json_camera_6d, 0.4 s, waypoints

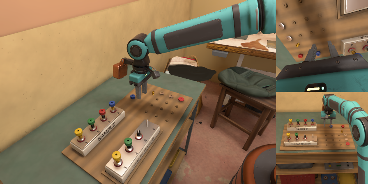R 17 7 763, 4 81 59, -55 51 -66, 38. Camera 1279, -4 -81 -59
{"arm": {"position": [0.017, 0.007, 0.763], "rotation": [0.832, 0.299, -0.468, -0.554, 0.508, -0.660], "gripper": 0.038}}

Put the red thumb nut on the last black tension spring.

{"arm": {"position": [0.032, -0.056, 0.920], "rotation": [0.832, 0.301, -0.467, -0.554, 0.511, -0.657], "gripper": 0.038}}
